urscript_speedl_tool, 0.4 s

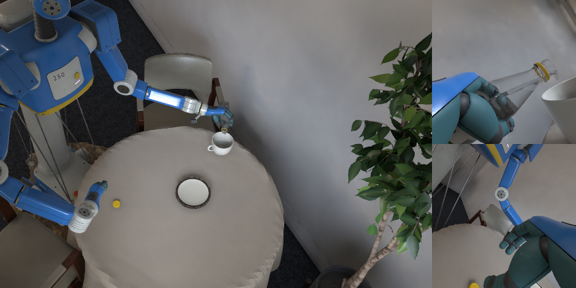R -263 1527 899, 10 91 41, 21 -42 88, 51, tips 15 14 124, 21 80 125, 4 80 125. L 281 1605 1402, 68 67 -30, -72 68 -12, 0, tips 14 -37 119, 21 -56 121, 5 -49 118. Base. Camera 2402, 10 78 62, 99 -13 0

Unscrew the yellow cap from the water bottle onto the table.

speedl(in_tool([0.000, 0.000, 0.000, 0.00, 0.00, 0.00]), a=5) # right
rq_move(121) # right
set_thumb([0.000, 0.000, 0.000]) # right
set_index([0.000, 0.000, 0.000]) # right
set_middle([0.000, 0.000, 0.000]) # right
speedl(in_tool([0.000, -0.003, -0.003, 0.00, -0.05, 0.05]), a=5) # left
rq_move(255) # left
set_thumb([0.000, 0.000, 0.000]) # left
set_index([0.000, 0.000, 0.000]) # left
set_middle([0.000, 0.000, 0.000]) # left
set_base([0.000, 0.000, 0.000])
